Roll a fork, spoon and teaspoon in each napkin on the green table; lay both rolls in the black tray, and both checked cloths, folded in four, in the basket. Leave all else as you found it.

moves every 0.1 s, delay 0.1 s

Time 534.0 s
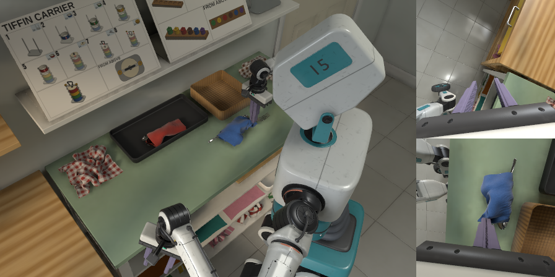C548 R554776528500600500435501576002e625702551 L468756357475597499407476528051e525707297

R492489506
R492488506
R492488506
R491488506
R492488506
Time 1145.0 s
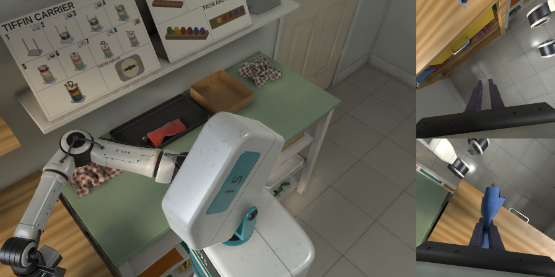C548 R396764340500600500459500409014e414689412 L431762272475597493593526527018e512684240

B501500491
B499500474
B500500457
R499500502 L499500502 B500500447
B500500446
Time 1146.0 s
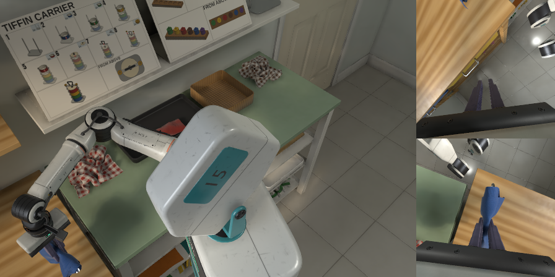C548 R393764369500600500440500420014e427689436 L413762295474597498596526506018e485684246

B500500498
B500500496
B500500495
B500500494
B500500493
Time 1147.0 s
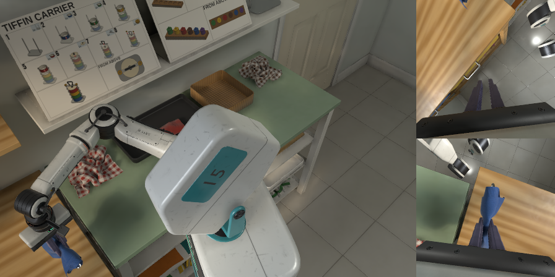C548 R394764373500600500437501422013e429689439 L411762299474597499597526502018e481684248

B500500489
B500500488
B500500486
B500500486
B500500485
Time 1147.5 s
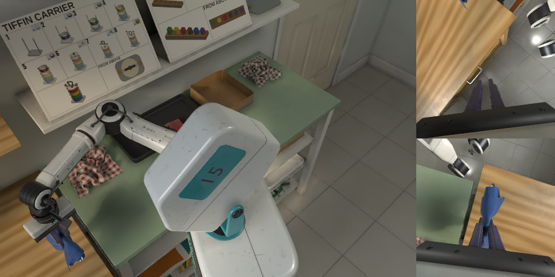C548 R395764380500600500433500425013e433689444 L408762305474597501597526498018e476684250

B500500485
B500500484
B500500484
B500500484
B500500483
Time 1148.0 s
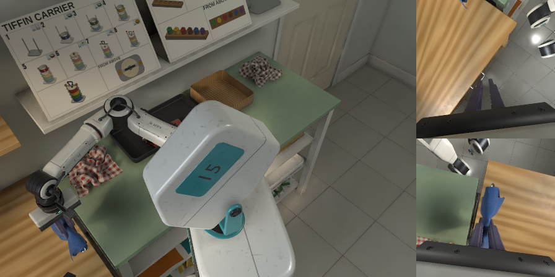C548 R396764388500600500429500429013e439689449 L405762312474597502596526492018e469684254

B500500483
B500500483
B500500482
B500500482
B500500482
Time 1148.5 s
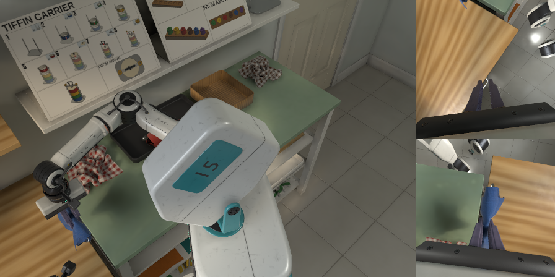C548 R399764397500600500425500434013e445689455 L402762321474597504596526486018e463684258

B500500482
B500500482
B500500483
B500500483
B500500483
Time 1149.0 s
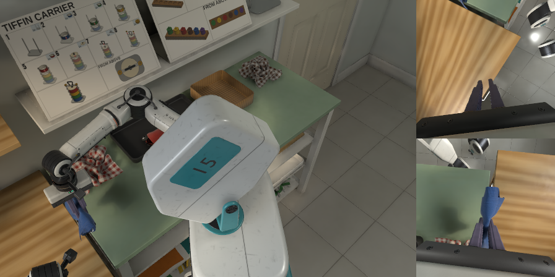C548 R402764406500600500420500440013e452689461 L400762330475597506594526479018e456684263

B500500483
B500500484
B500500484
B500500484
B500500485
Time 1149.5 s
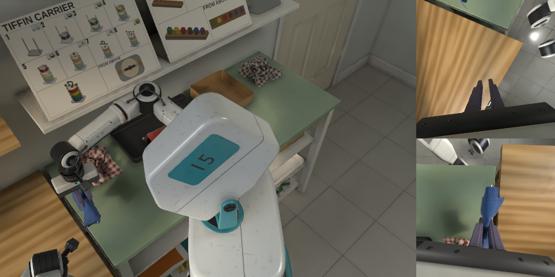C548 R405764414500600500417500445013e458689466 L399762338475597507593526473018e450684268

B500500486
B500500486
B500500487
B500500488
B500500488
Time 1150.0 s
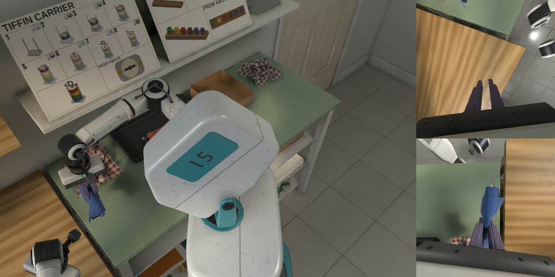C548 R408764421500600500414500450013e464689469 L398762345476597508591526468018e445684272

B500500489
B500500490
B500500491
B500500492
B500500493
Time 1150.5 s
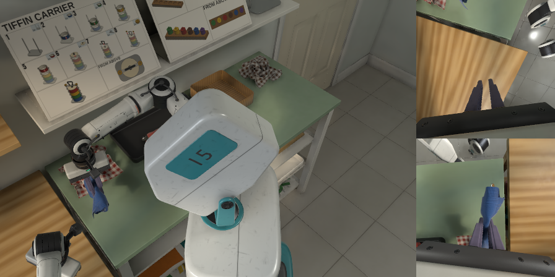C548 R411764426500600500412500453013e469689472 L397762351476597509590526464018e442684276

B500500493
B500500494
B500500496
R500500500500500501497 B500500497
hold
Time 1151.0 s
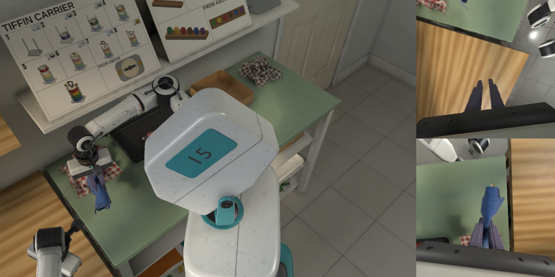C548 R412764428500600500411500455013e472689473 L397762354476597510589526462018e440684278

R500499500500500500500 B500500499
B500500497
B500500487
B500500472
R500500502 L500500502 B500500457
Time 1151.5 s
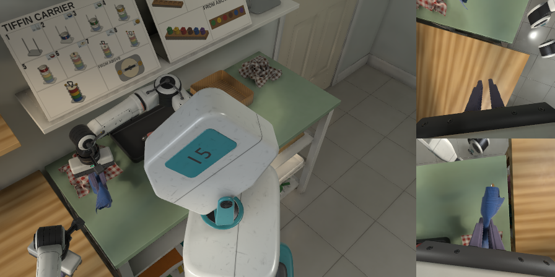C548 R414764430500600500410500457013e474689475 L397762356476597511588526461018e438684280

B500500444
R501500501 B500500436
B500500433
L500500500 B500500434
R500499500 B500500438
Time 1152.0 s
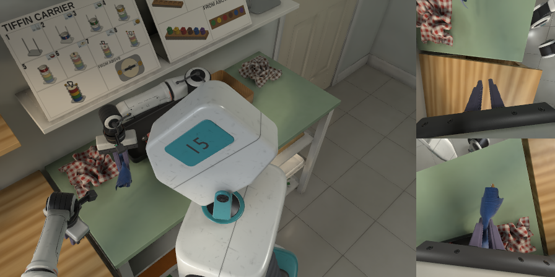C548 R432764454500600500403500477013e500689484 L400762385479597515578526443018e423684301

B500500447
B500500460
B500500475
R499500499
R498500499 L499500498
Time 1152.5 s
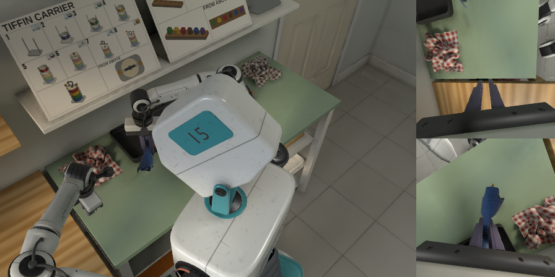C548 R451764470500600500400500495013e523689488 L406762408482597518566526430018e415684322

hold
hold
R501499500
hold
hold
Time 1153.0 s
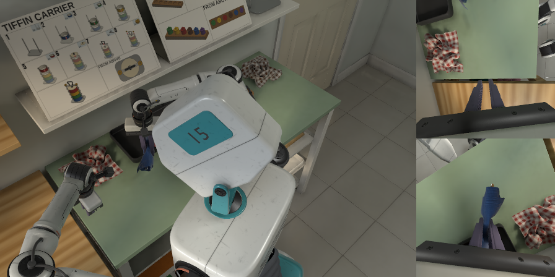C548 R450764470500600500400500495013e523689488 L406762408482597519566526430018e415684321

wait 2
R501499502501501501500
R501499505502503502500
R502498509503506504500
R503497513504508505500
R505497516505510506500
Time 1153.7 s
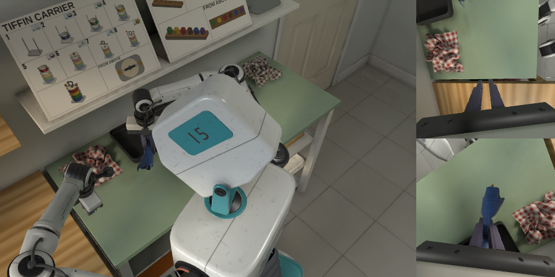C548 R451764472497600503400497499013e525689488 L406762408482597519566526430018e415684321

R506497518505511507500
R506496519506512507500
R505496520506512507497
R505496519506512508500
R506496520506512508500
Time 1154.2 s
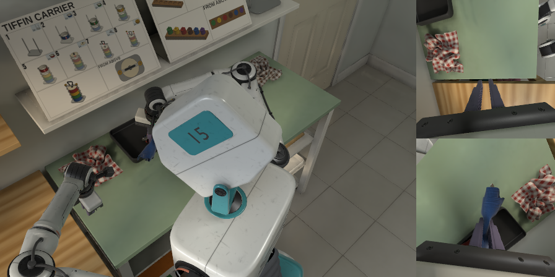C548 R454762482486598515403483519013e535689491 L406762408482597519566526430018e415684321

R506495520506512507500
R506495520506512507500
R506496520507512508500
R505497521507512508500
R502497524506510508500e512501501
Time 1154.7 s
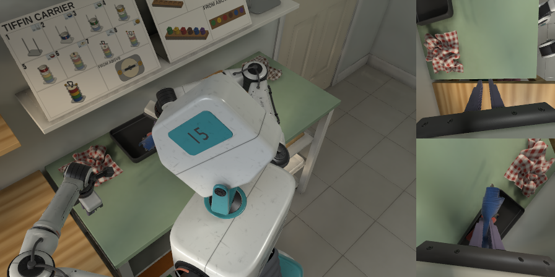C548 R457760493477592531414466538013e545690493 L406762408482597519566526430018e415684321

R500499526506509509500e512502501
R498499528507508510500
R497500530507508509500
R495500531507507510500
R495500531507507510500
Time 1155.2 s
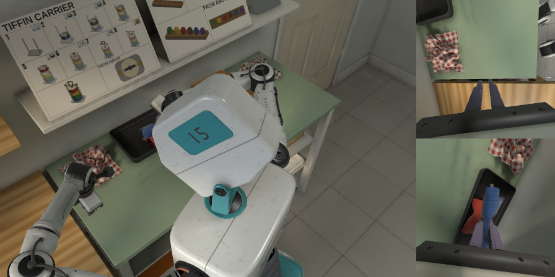C548 R457759508468583546429447546013e551693493 L406762408482597519566526430018e415684321

R496500530507507509500
R495501527506506508500
R495503523505504507500
R495505520504503505500
R494506516
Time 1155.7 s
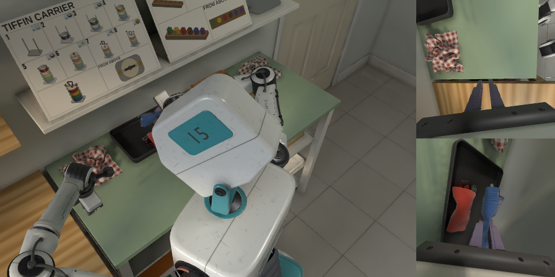C548 R454760523461571559444431546013e553697494 L406762408482597519566526430018e415684321

R492507512501501500500
R492507511
R493508510501500500500
R494507509
R495505507
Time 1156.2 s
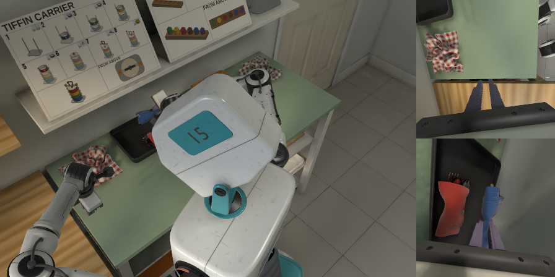C548 R450764531461569562446429546013e549698494 L406762408482597519566526430018e415684321

R496503505e494496499
R498502504e495496499
R499500502e498500500
R500500500
hold
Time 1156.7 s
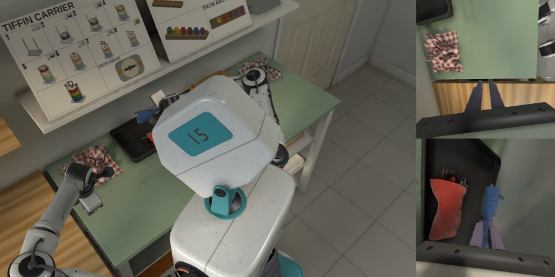C548 R448766534461569562446429546013e546698494 L406762408482597519566526430018e415684321

hold
hold
hold
hold
hold
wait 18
